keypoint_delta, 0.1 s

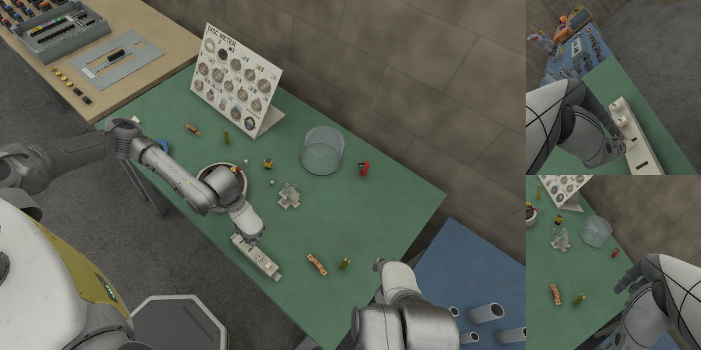R 252 732 169, -1 100 0, 23 0 97, 54, tips 11 2 134, 16 99 135, 7 47 80, -11 43 71. L -40 958 369, 0 100 0, -74 0 67, 1, tips 17 -38 134, 18 -61 135, 7 -49 68, -11 -47 60. Base. Camera 1044, 0 84 54, 100 -1 0

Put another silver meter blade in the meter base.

R499500501500499495502499503t500500500i500500500m500500500r500500499 L478493534503500498496500504t501488496i502511496m500501500r500501500 B500500500
